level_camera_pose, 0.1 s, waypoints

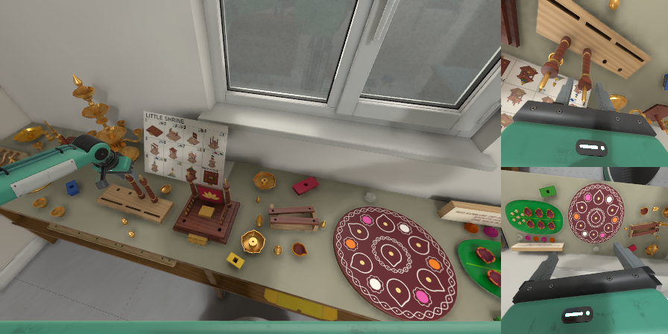R 587 256 259, 0 100 0, -100 0 0, 110. L -474 611 520, 0 95 30, -100 0 0, 43. Base. Head 0 47. Camera 773, 0 73 68, 100 0 0
R647564315500600500400500500110 L381653380500595530400500500043 B500500500 E500500

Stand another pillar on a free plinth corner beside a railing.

L382655380499595530400499499043
